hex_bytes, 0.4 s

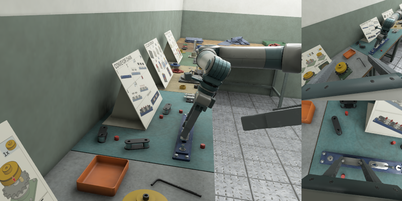R 156 435 952, -33 94 7, 19 -1 98, 72. L 224 183 470, -67 44 60, 71 12 69, 128. Base. Camera 488, 2 32 95, 100 -6 0

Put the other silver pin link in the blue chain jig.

7DC8048748077FC81283A800800800800800800000800800800
